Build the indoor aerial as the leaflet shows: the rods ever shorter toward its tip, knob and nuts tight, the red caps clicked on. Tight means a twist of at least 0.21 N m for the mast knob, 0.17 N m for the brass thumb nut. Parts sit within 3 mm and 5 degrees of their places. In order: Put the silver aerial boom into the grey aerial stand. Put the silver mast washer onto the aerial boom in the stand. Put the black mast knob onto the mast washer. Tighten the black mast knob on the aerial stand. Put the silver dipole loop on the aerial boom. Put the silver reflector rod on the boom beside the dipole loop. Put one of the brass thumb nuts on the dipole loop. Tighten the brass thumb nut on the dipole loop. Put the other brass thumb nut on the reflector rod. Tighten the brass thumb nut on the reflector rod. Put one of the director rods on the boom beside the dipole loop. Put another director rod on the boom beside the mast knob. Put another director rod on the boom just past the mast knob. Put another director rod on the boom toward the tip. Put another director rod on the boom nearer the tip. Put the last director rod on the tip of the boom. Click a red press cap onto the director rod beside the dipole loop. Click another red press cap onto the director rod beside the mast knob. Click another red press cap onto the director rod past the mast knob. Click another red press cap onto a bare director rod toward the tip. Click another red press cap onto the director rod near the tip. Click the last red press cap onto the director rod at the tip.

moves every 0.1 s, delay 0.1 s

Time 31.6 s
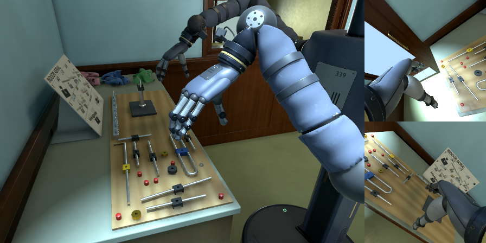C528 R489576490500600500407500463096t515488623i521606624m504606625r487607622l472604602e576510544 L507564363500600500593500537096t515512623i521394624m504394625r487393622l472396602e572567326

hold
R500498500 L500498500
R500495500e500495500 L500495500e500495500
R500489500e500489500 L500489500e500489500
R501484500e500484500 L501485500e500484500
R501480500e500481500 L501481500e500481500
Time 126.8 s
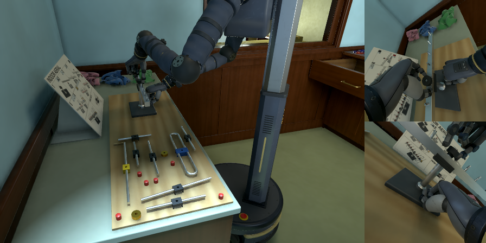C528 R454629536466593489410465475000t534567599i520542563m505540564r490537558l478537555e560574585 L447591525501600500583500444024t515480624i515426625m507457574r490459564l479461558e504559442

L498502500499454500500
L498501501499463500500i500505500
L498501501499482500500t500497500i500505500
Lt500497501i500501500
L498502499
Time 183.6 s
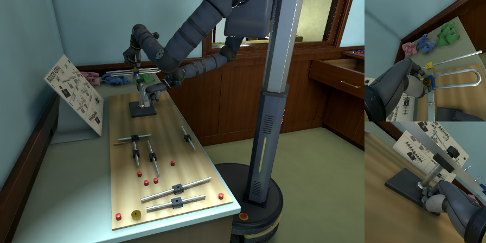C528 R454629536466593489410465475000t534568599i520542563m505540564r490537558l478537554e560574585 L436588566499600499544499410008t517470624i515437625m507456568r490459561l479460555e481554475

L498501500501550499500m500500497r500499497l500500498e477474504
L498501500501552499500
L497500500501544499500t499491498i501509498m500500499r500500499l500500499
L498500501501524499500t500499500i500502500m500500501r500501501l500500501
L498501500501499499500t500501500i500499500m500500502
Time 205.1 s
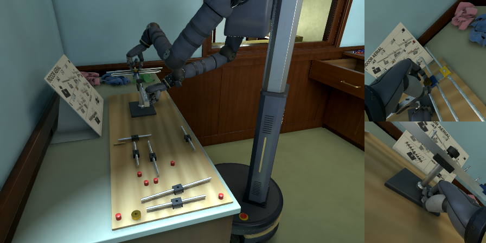C528 R454629536466594489410465475000t534567599i520542563m505540564r490537558l478537554e559573585 L435589565499600500599501517011t514472624i515436625m506456573r490460565l479461559e490559496

L498502500500542499500m500500497r500500497e488498459
L499501499500552500500t501488497i501511497m500500497r500500497l500500497
L498501499500555500500t500487496i501512496m500500497
L498501500500554499500t499486496i502514495m500500497r500500497l500500498
L498501500500553499500m500500497r500500497l500499498
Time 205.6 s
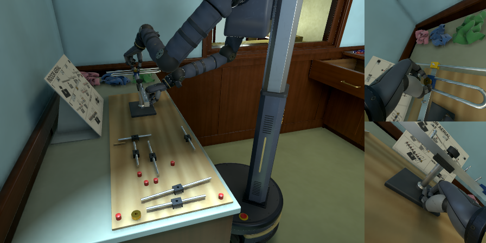C528 R454629536466594489410465475000t534567599i520542563m505540564r490537558l478537554e559574585 L435589566499600499573500431008t517470624i515437625m506456568r491460561l479460555e482554475

L498501499501551499500m500500497l500499498
L498501499501549499500m500500497r500499497l500499498
L498501499501548499500e481477507
L498501499500547499500i502515495m500499497l500499498
L498500500500541499500t499492498i501510497m500500499l500500499
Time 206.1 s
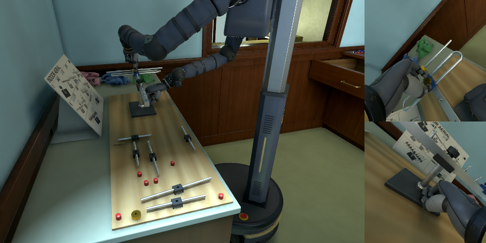C528 R454629536466594489410465475000t534567599i520542563m505540564r490537558l478537554e559574585 L435589565499600499489499401008t516469624i515436625m506456564r491459557l478459552e472542476

L498500500501524499500t500498500i501503500m500500501r500500501l500500501
L498501500501502499500t500501500i500499500
L499501500500476499500t500502500i500498500e510513485
L500502500500457500500t500503500i500497500e524532483
L499501499500449500500t500503500i500497500e532539491
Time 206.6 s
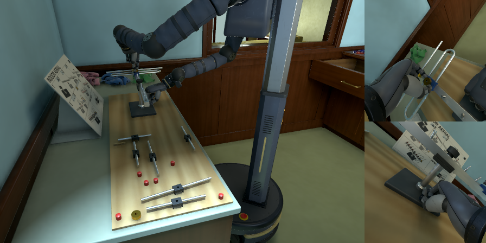C528 R454629536466594489410465475000t534567599i520542563m505540564r490537558l478537554e559574585 L436589565500600500503500400013t516472624i515433625m506456565r491459558l478459553e476547475

L497501500500447500500
L497501501500446500500e525524509
L498501501500446501500t500502500i500499500m500501504r500501503l500500502
L498501501499445501500m500500506r500501504l500500503
L498501501499445500500t500496500i500504500m500500508r499501507l501502506e512508536
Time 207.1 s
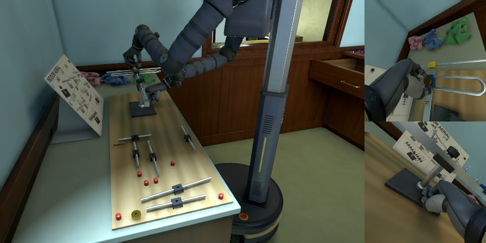C528 R454629536466594489410465475000t534567599i520542563m505540564r490537558l478537554e559573585 L435589565500600500587500450017t515475624i515430625m506456569r491460561l478459554e490561482

L498502501499445500500t500496500m500500506l501502505
L498501500499449501500i500505500e508499544
L500501501499469501500t500501500i500505500
L499500501499489500500t500497499i500504499
L498501500t501491498i501508497m500500497r500499498l500500498
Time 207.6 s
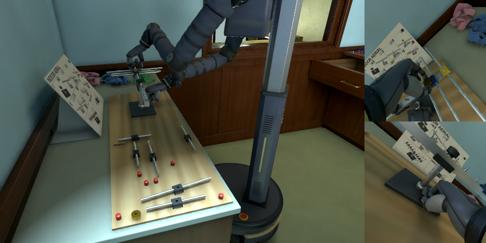C528 R454629536466594489410465475000t534567599i520542563m505540564r490537558l478537554e559574585 L435589565500600501598500518011t515472624i515436625m506457574r490460566l479461559e493561498

Lt501492498r500500497l501500497
L498501501499504500500t501492498i501507498m500500497
L498501501499523500500t500492498m500500497r500500497l501499497
L498501500500544500500t500492498m500500497r500500497
L498501499501553499500t501490498i502509498m500500497l500500498
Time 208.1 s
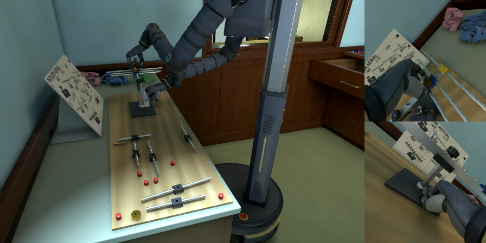C528 R454629536466594489410465475000t534567599i520542563m505540564r490537558l478537555e559574585 L435589565499600499599500484010t515471624i515436625m506456569r490460561l479460555e491562490

L498501499500555499500t501489497i502511497m500500497r500499497l500500498e480486456
L498501500500555499500t501488497i502513496m500500497l500500498
L499501500501554499500t500487496i501515495m500500497r500499497l500499498
Rt498492508 L499501500501552499500m500500497l500499498
L498501500501551499500r500499498
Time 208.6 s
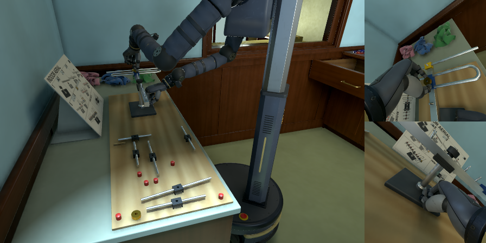C528 R454629536466594489410465475000t534567599i520542563m505540564r490537558l478537554e559573585 L435589565499600499537499407008t515470623i515436625m506456565r490459558l478459552e479551473

L498501499501550499500t501488497m500499498l500499499
Rt498492506 L498501499500549499500i502514496
L499500500500537498500t500495499i501507499
L499501501500517498500t500501500i500501500m500501501r500501501l500501500
L499501500500491499500t500502500i500499500
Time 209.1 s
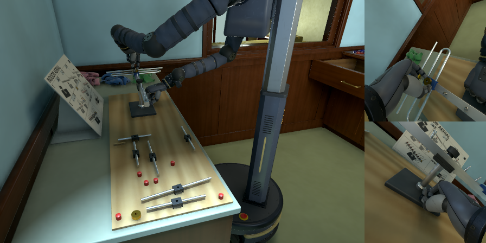C528 R454629536466594489410465475000t534568599i520542563m505540564r490537558l478537554e560573585 L435589566500600500468500405010t515471624i515436625m507456563r490459557l478459551e472543482

L499501500499467500500t500502500i500497500
L499502499500454500500t500502500i500496500
Rt498492507 L498502500500451500500e517519483
L498501501500450500500
L499501501500448500500m500500501l501500501
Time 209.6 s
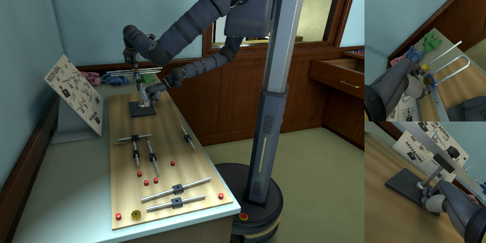C528 R454629536466594489410465475000t534568599i520542563m505540564r490537558l478537554e559574585 L436589565500600499554499416015t515474624i515431625m507456564r490460557l478460551e479551473

L498501501500446501500t500502500i500499500m500500505r500500503l500500503
L498501501500446501500m500500506r500501504l500501503
L498501501499445500500t500496501i500505500m500500509r500500508l501501507
L498502501499445500500t500496501i500505500l501501506
Rt499491507 L499502501499452500500t500496500i500506500
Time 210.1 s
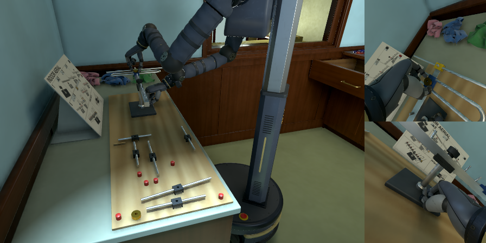C528 R454629536466594489410465475000t534568599i520542563m505540564r490537558l478537554e559574585 L435589566500600501600500502011t515472625i515435626m507457574r490460566l479461559e490560491

L499502500498473500500i500502499
Lt501493498i501506498m500500499r500500499l500500499
Lt502487496i502512496m500500497r500500497l500500497
L499501500500506500500t502484495i502514495l501500497
Rt498491508 L498501500500527499500i502514496m500500497r500500497l501499497
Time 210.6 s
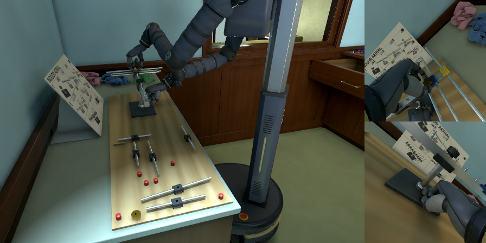C528 R454629536466594489410465475000t534568598i520542563m505540564r490537558l478537554e559574585 L436589566500600500599500513009t515470624i515436625m507456572r490460564l479461557e491560497

L498501500500546499500m500500497r500500497e486497457
L498501500500554499500t501486496m500500497l500500498
L498501500500555499500m500500497r500500497l500500498
L498501500501555499500
L499501500501554499500t499487496m500500497r500500497l500499498
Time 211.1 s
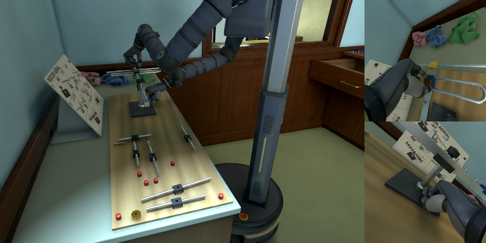C528 R454629536466594489410465475000t534567599i520542563m505540564r490537558l478537554e559574585 L436589566500600498567499426008t516469624i515436625m507456568r491460560l479460554e482555476

L498501500501552499500
L498501500501551498500m500500497r500499498l500499498
L498501500501550498500e481477513
L498501500501548499500t500489497i502512496
L499501500501533499500t500495499i501505499
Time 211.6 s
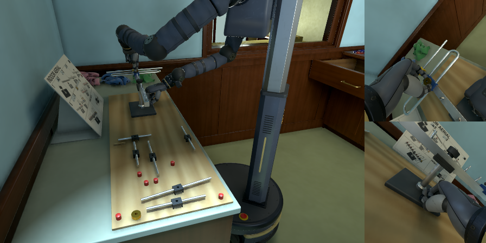C528 R454629536466594489410465475000t534567599i520542563m505540564r490537558l478537554e560574585 L435589566499600499473499404008t516469624i515436625m507456564r491459557l479459551e472543479

Lt500501500i500499500m500500501r500501501l500500501
L498501500500485499500t500502500i500498500
L499501500499462499500t500503500i500497500e516521481
L499501500500452500500t500503500i500496500e526532485
L498501500500450501500
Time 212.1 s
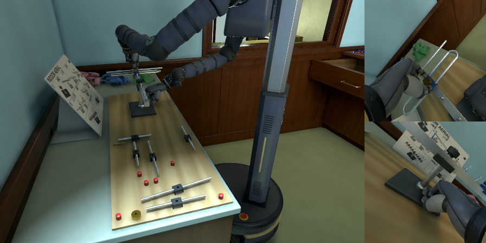C528 R454629536466594489410465475000t534567599i520542563m505540564r490537558l478537554e559574585 L436589565500600499514499401014t516473624i515432625m507456565r491460558l478459552e477550475

L498501501500449501500t500502500m500500501l500501501e523524500
L498501501500447500500t500502500m500500505r500500503l500500502
L498502501500445500500i500499500m500500506r500500504l500500503
L498501501499445501500t500502500m499500506r500501503l500500503e518514534
L498501501499445501500t500496500i500504500m499500505r499500505l501502505
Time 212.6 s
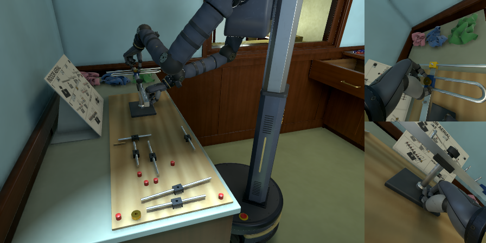C528 R454629536466594489410465475000t534567599i520542563m505540564r490537558l478537554e559574585 L436589565501600500591499459018t515476624i515430625m507457571r491460562l478459555e489561484

L498501501499445501500i500504500e512503547
L499501501498458500500i500504500
Rt499490507 L499501501498480500500t500496500i500504500
Li500504500
R502515503 Lt500501500i499500500
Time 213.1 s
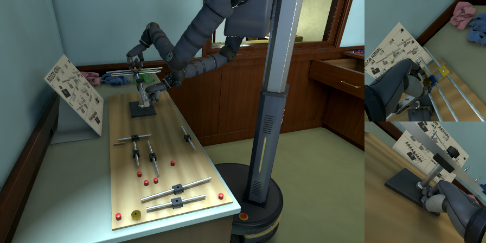C528 R454629536466594489410465475000t534567598i520542563m505540564r490537558l478537554e559574585 L436589566500600500599500517010t516471624i515435626m506457574r490460566l479461559e493561499

Rt498491508 Lt500495498i501505498m500500499
L498501500500500500500t500489497i501511497m500500497r500500497l500500498
L498501500500512500500t500486496i502515496l501500497
L497501500500535499500i502514496m500500497r500500497
L498501500500550499500t501486496i502515495m500500497r500500497l501499497
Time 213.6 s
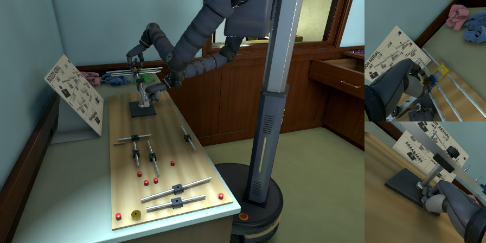C528 R454629536466593489410465475000t534567598i520542563m505540564r490537558l478537554e559574585 L435589566500600499600500493008t515470624i515436625m506456571r490460563l479461557e491561492

L498501499501554499500m500500497e483490454
L498501500501554499500i502514496m500500497r500500497l500500498
L498501500501555499500m500500497r500499497l500500498
Rt499491507 L499501500501554499500
R502515504 L498501500501551499500m500500497r500499498l500499498
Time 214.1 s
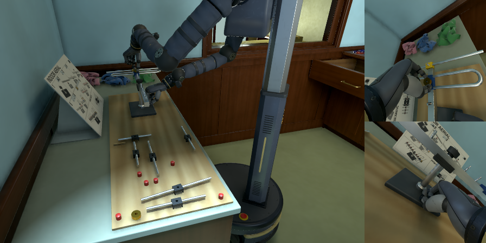C528 R454629536466593489410465475000t534567598i520542563m505540564r490537558l478537554e559573585 L436589566499600498537499407008t515469624i515436625m506456566r490460558l479460553e481553474

L498501500501550498500
L498501500501550498500
L498501500501545499500t501490497i502510497r500499499
L498501500501527499500t500497499i500503499r500499500
L498501500501505500500t500501500i500499500m500500501r500500501
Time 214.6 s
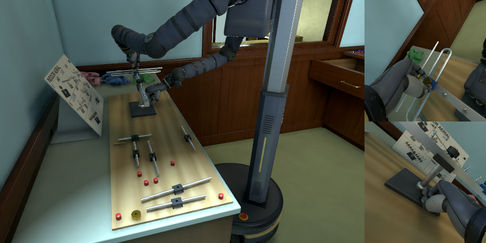C528 R454629536466593489410465475000t534567598i520542563m505540564r490537558l478537554e559573585 L435589566500600500468500405010t516471624i515436625m506456564r490459557l478459552e472543482

Rt498492508 L498501499500480500500t500502500i500498500r500501501
L498502499500462500500t499503500i500496500
L498502500500455500500t500504500i500496500
L498501500500455500500
Rt499491507 L498501501500455500500t500502500m500500502r500500502l500500502
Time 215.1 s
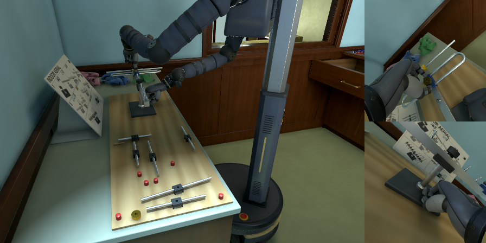C528 R454629536466593489410465475000t534568599i520542563m505540564r490537558l478537554e559573585 L435589565500600499539500408016t516475624i515431625m506456565r490460558l478459552e478549473

L498501501500454500500t500502500i500499500m500500505r500501503l501502503
L499501501500454500500m500500506r500499504l500501505
L498501501500454500500m500500505r500500504
L498502501500454500500m500501503r500499503l500500503
Rt498491508 L498502500499454500500t500496500i500505500m500500503r500500504l501500503e512509536
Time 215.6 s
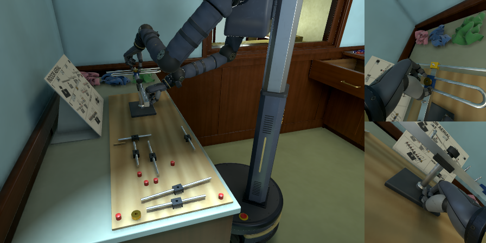C528 R454629536466593489410465475000t534568599i520542563m505540564r490537558l478537554e559573585 L435589566500600501593500462018t515476624i515429625m506457572r490460563l478461557e487559482

L498502500499454500500
L498501501499459500500i500505500l500500501
L499501501498476500500t499497501i500505500
Lt500502500i500502500
L498502499499499499500t500496499i500506498r500500499
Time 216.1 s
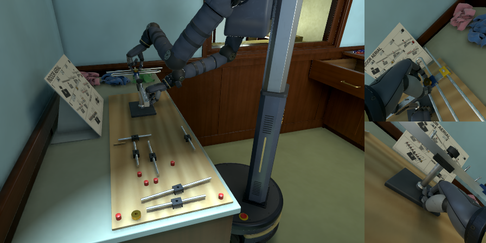C528 R454629536466593489410464475000t534568599i520542563m505540564r490537558l478537554e559573585 L435589566499600500598501518012t515473625i515435626m506457574r490460566l479461559e491560497

Rt498490508 L498502499500505499500t501491497i501510497m500500497r500500497l501500497
L498502500500525499500t500494499i501506498
L499502500500545499500t500494499i501506499m500500497r500500497e487497458
L499502499500553500500t500494499i501507498m500500497r500500497l500500497
L498501499500555500500t499493498i501509497m500500497
